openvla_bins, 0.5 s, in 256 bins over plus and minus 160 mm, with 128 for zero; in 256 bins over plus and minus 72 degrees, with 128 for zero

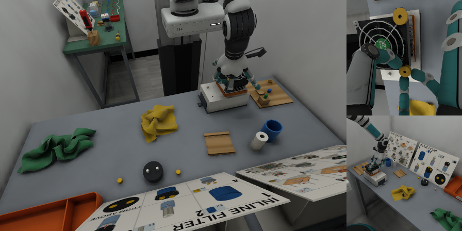R 233 -142 661, 21 42 88, -69 70 -17, 23, tips 0 -19 132, 103 -34 138, 12 16 132, -12 16 132, -105 -34 136. Base. Camera 578, -6 -64 -76

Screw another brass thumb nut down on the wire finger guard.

128 128 128 107 87 41 39 128 128 128 130 127 126 128 128 128 128 128 128 125 127 126 128 128 128
